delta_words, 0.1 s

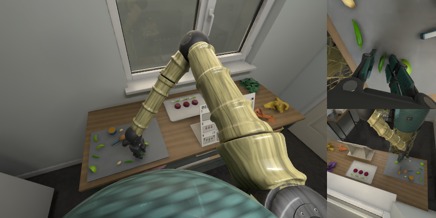R -151 788 327, 0 100 0, 31 0 95, 34. Base. Head -15 48. Camera 817, 0 74 67, 100 0 0

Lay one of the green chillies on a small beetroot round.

R right 1 up 2 close 10 B500500500
